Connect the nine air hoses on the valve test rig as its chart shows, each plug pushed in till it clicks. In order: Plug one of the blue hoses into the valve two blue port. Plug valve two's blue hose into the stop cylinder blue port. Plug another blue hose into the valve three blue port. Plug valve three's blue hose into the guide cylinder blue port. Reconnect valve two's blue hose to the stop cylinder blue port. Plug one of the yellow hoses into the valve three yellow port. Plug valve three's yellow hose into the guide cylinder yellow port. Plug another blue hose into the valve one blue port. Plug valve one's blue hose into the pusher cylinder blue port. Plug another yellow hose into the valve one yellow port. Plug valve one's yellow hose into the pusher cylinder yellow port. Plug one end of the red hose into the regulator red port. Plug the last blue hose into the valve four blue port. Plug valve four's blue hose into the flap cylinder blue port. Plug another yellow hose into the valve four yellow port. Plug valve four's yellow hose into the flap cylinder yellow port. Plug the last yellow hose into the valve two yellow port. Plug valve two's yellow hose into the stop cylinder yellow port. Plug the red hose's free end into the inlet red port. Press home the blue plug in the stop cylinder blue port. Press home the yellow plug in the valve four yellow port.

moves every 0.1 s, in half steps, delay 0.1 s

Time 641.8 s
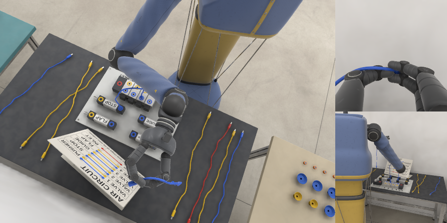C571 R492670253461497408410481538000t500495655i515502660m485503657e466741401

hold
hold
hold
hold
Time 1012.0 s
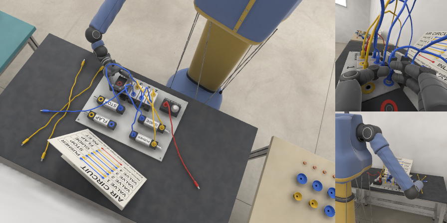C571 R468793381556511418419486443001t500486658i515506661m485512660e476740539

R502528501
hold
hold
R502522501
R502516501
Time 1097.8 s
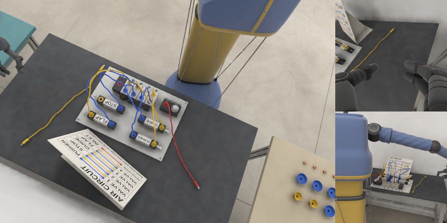C571 R328774393524573436405532501064t500456671i515542672m485543672e411662477

B501501500
B503508500
B507520500
B511532499
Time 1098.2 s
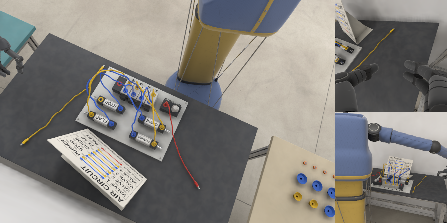C571 R329775392524573436405532500064t500456671i515542672m485543672e415662475

R522486499 B515543499
B519552499
R522494500501500498500 B522559499
B522561499
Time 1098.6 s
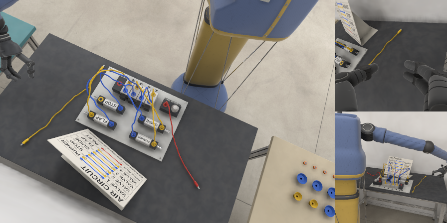C571 R348773385524573436405532501064t500456671i515542672m485543672e435662468

B522561499
B521558499
R505498504 B519553499
R503496503499500502500 B516544499
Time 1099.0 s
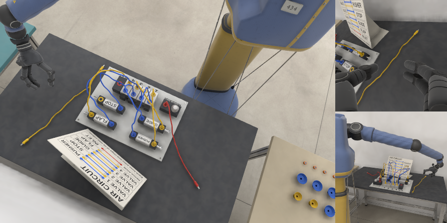C571 R373774374525573436405533501064t500456671i515542672m485543672e458662456

R500496504 B512534499
R500498504 B508521500
B503509500
R501500503
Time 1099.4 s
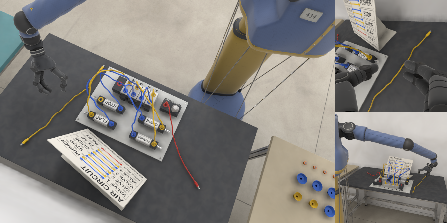C571 R384773369524573436405532501064t500456671i515542672m485543672e467662451

hold
hold
hold
hold
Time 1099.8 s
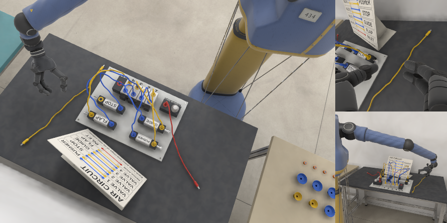C571 R383775370524573436405532501064t500456671i515542672m485543672e467662451

hold
hold
R509496504
hold
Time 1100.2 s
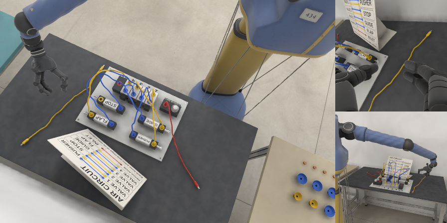C571 R383774370524573436405532501064t500456671i515542672m485543672e467662452

R509492504
R502482516
R492466534503500499500
R492462555510500491500
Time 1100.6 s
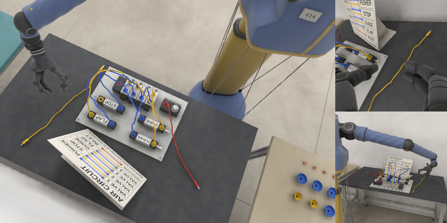C571 R382773372524573436405532501064t500456671i515542672m485543672e467660451

R501468574519502480500
R515482582529504482500
R529492582535506489500
R535502567532506496500
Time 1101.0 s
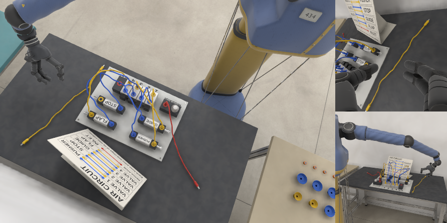C571 R381769387531579447409541508064t500456671i515542672m485543672e464653444

R535504545523506503500
R535504530518504508500
R536504528517502507500e515536547
R535504526515500506500e515528541
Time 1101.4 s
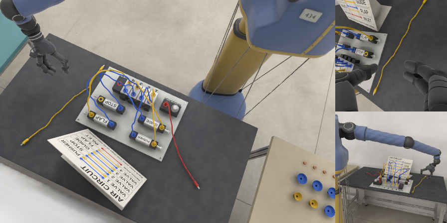C571 R385771396526587459409536519064t500456671i515542672m485543672e468660455

R539510527516502509500
R542516535519506512500
R543518542520508515500
R550524547523510518500e538536579
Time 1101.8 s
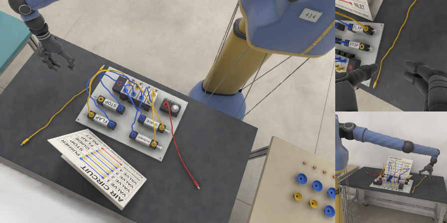C571 R391774403518594470407526526064t500456671i515542672m485543672e475666475

R560534553528512521500e546542580
R573542554529510519500e541534567
R580550553529508514500e533520551
R585558545525502508500e526512537
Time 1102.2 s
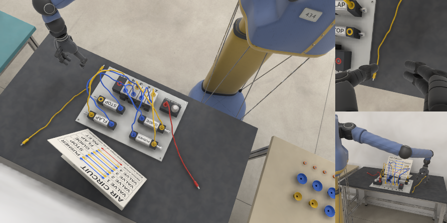C571 R404782414503599489407507536064t500456671i515542672m485543672e485673492

R587562537520496504500
R581558525513494501500
R571548512
R557536504
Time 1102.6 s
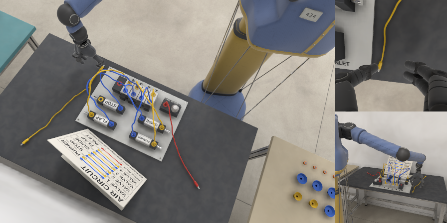C571 R421795421500600501406500535064t500456671i515542672m485543672e491676499

R542526498500500500500
R525514497
hold
R503498499
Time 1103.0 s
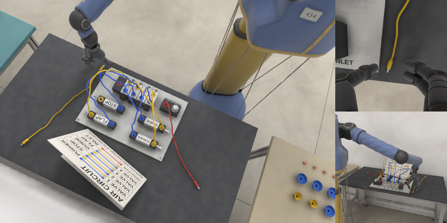C571 R428800421500600501406499535064t500456671i515542672m485543672e493679501

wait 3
R503496499
R503496497
hold
hold
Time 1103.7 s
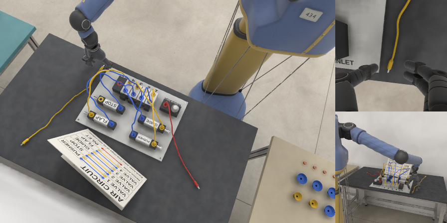C571 R428800421500600501406500535064t500456671i515542672m485543672e493679501

R503498499
hold
R499500502
R492506508e498516488
R486512512500502500500e503526488
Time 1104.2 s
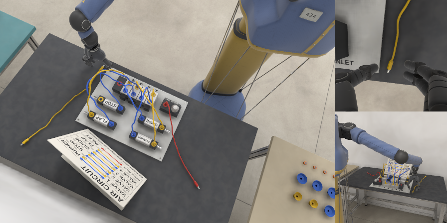C571 R427801422500600501406500535064t500456671i515542672m485543672e493680501

R486514513e504530486
R488516512500502500500e502528486
R495520507e500524485
R500520500
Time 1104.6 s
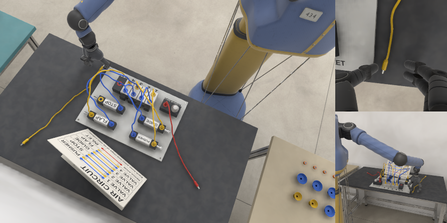C571 R424805424501600501407500537064t500456671i515542672m485543672e494685500

R503516499
R503510499
R503504499
R498500499
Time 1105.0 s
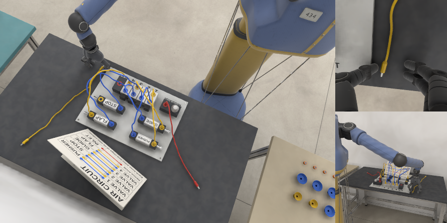C571 R424808424500600501407500537064t500456671i515542672m485543672e495686499

R490498502
R484498506
R482498507
R481498509
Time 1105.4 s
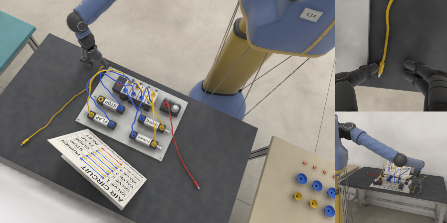C571 R421808425500600501407500537064t500456671i515542672m485543672e494686498

R482498507
R482498507
R482498507t500500499i500501500
R484498506
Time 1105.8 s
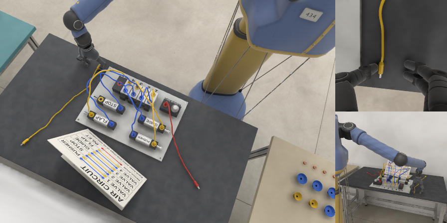C571 R417808427500600501407500537064t500456671i515542672m485543672e492685496

R492498503
R501494498
R510486496
R516480494t500504497i500493490m500493490
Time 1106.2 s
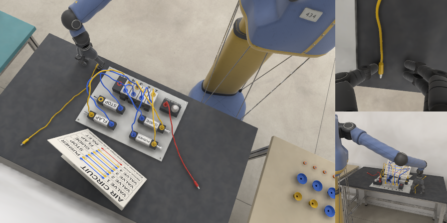C571 R416808427500600501407500537064t500456670i515543672m485542672e492685496

R516480492t500511490i500488488m500488488
R514482487t500512494i500498501m500498501
R513484486t500498500i500501499m500502499
R511486485t500498498i500498496m500499496
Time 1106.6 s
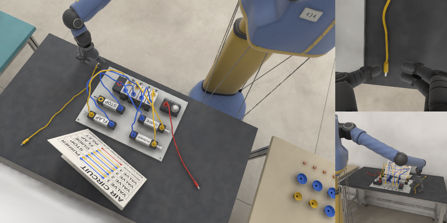C571 R419804425500600501407500537048t500466664i515536667m485536667e493684498

R513486486t500497496i500498493m500498493
R512488488t500502494i500497496m500497496
R507494494t500503497i500498499m500497499
R503500497
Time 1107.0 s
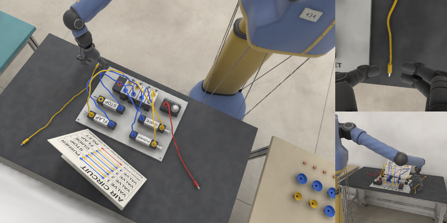C571 R420803423500600501407500537045t500465659i515532660m485533660e493684498

Rt500502500i500498500
Rt500500501i500498500m500498500
Rt500502500i500499500m500499500
hold
R503502499t500506499i500495500m500495500
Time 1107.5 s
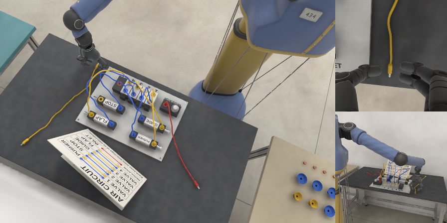C571 R420803423500600501407500537040t500467659i515530660m485530660e493684497

R504512502t500505500
R506520502t500504500m500495500
R506522502t500503500i500496500m500496500
R504522502
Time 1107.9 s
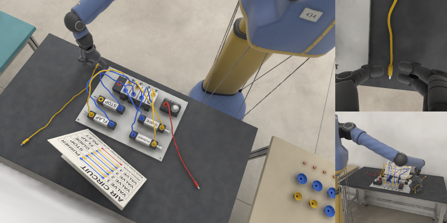C571 R421807423500600501407500537030t500473659i515525660m485524660e493686497

R504520500t500503500
R503516499t500500499
R503512499t500500501
R504510502t500501500i500499500m500499500
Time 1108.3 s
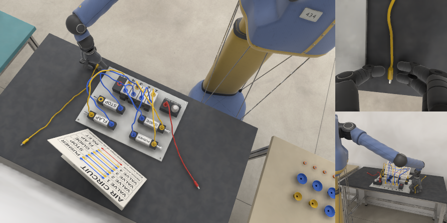C571 R421811423500600501407500537026t500474658i515523660m485523660e493688496

R504506502t500504499i500497499m500496499
Rt500501499i500499500m500499500
R503500499t500501501i500500501m500501501
Rt500501501i500499501m500499501
Rt500504501i500496501m500496501
Rt500504500
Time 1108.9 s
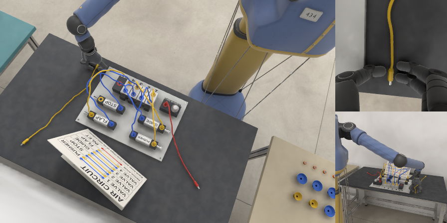C571 R421812423500600501407500537021t500477658i515521660m485521660e493688496

Rt500504500i500496500m500495500
Rt500504500i500496500m500495500
Ri500496500m500495500
Rt500503500i500496500m500495500
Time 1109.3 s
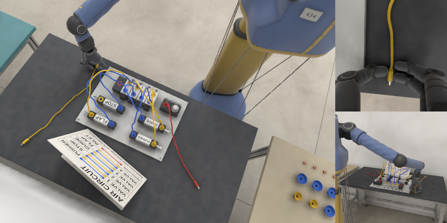C571 R421812423500600501407500537011t500482658i515516659m485515660e493688496

Rt500498500i500496500m500501500
Ri500496500
Ri500496500
Ri500496501
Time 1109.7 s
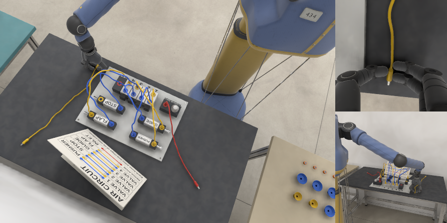C571 R421812423500600501407500537010t500481658i515512659m485514660e493688496

Ri500496501
Ri500496501
Ri500495500
Ri500495500
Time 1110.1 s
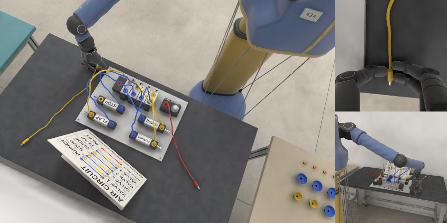C571 R421812423500600501407500537009t500480658i515509660m485515660e493688496

Ri500495500
Rt500502500i500499500
Rt500505499i500498499m500497499
Rt500508497i500496497m500495498
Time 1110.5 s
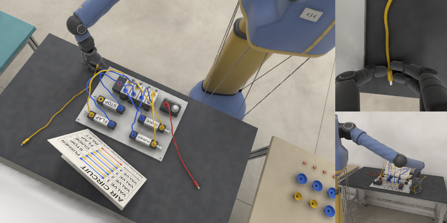C571 R421812423500600501407500537008t500480658i515507660m485515660e493689496

Rt500509496i500494497m500493497
hold
Rt500508496
hold
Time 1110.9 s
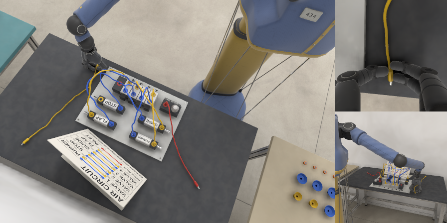C571 R421812423500600501407500537006t500483658i515507660m485514660e493689496

hold
R502496501t500509496i500492496m500492497
R502490501t500515492i500488493m500488494
R503482499t500517490i500486491m500486492e490490493
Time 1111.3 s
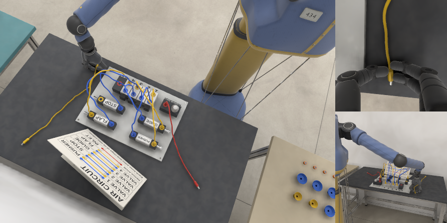C571 R421812423500600501407500537005t500483658i515507660m485515660e493688496

R501474498i500485491m500485492
R496460490t500516491
R489448480495498502500
R488444471485496511500
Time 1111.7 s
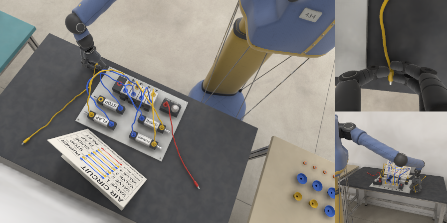C571 R420806422500600500407500536002t500486657i515506661m485514660e492685497

R492448473474494520500i500484489m500485492e554536551
R496454472469494522500e579570555
R498462473465494520500e590594544
R500468470463492517500e590602529
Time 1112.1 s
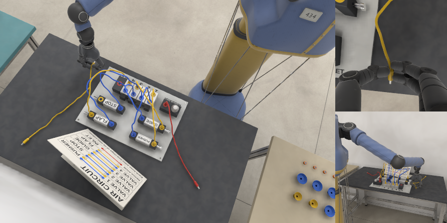C571 R418796416488598483406495533002t500486657i515507662m485514660e507696508

R501472468461492514500e580586521
R502474464462490512500
R503474462461488510500
R506474461459488504500
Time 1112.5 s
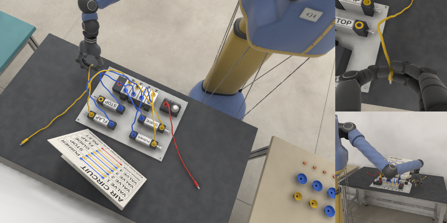C571 R417790409482589457404494529002t500486657i515507662m485514660e521709512

R507476462460486503500
R508478460461486501500
R509482458461484499500
R510484456462482497500
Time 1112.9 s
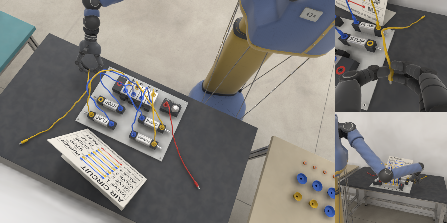C571 R418785400486573433402500520002t500486657i515507662m485514660e526718510

R510484456462482497500e482512471
R512488457463484495500e476506470
R513490458463482495500
R514492456463482495500
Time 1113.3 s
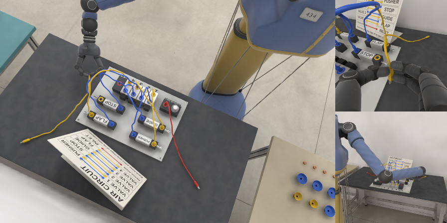C571 R421782391497554416400506507002t500486657i515507662m485514660e524720505

R516492457463484495500
R519496456461488494500
R521498455461490494500
R525504452461496494500
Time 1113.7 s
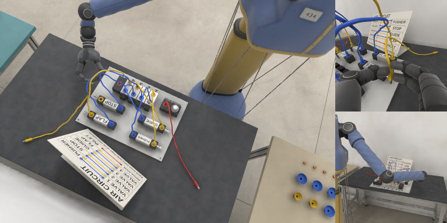C571 R424780382508529405401509494002t500486657i515507662m485514660e520726495

R528506449463500495500
R535514448474500495500
R538514446486500498500
R536518456
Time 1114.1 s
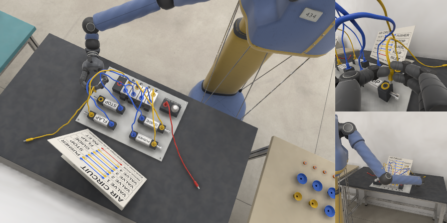C571 R429782371510507401401511491002t500486657i515507662m485514660e524735486

R528516469
R518508484
hold
R503498499
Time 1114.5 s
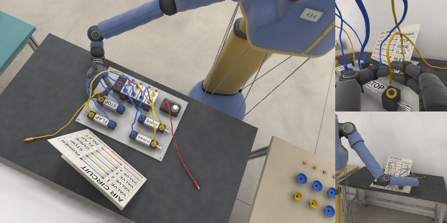C571 R434785366509506401401511491003t500486657i515508662m485514660e527738484

hold
hold
hold
R506502502501500509500
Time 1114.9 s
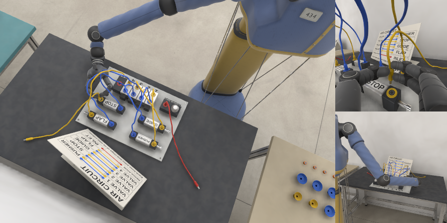C571 R434785366509506401401511491003t500486657i515508662m485514660e527738484

R506510507503500519500
R505514509504500521500
R503512508503500519500
R503512503502500512500
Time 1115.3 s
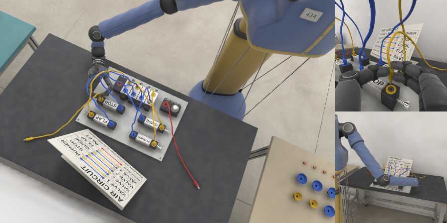C571 R434788367509509401400500491003t500486657i515508662m485514660e527737486

R504512502
R503510499
R503506499
R501506498
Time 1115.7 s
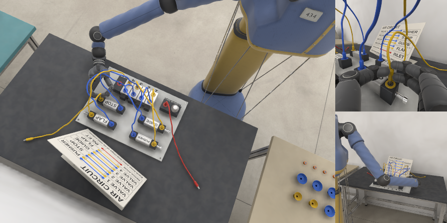C571 R434790367509509401400497491003t500486657i515508663m485514660e526737486

R503508499
R503508499
R501508498
hold
